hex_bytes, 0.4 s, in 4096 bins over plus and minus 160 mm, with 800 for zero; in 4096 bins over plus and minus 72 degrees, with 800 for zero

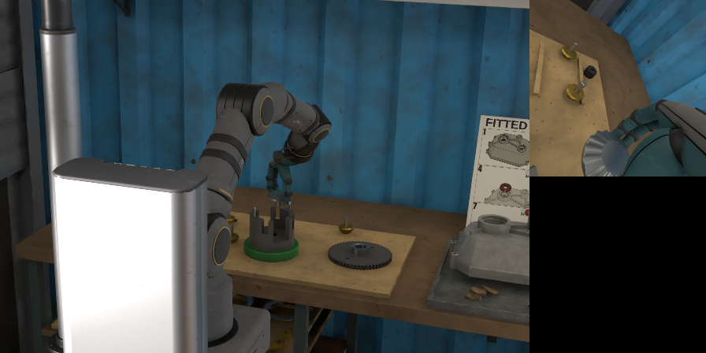R 46 655 1871, 0 100 0, -48 0 88, 50, tips 13 8 104, 18 71 106, 3 71 105. Base. Camera 760, 1 31 95, 100 -2 0

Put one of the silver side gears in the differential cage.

A4A52160580280882D8F9800800800800800800800800800800800800
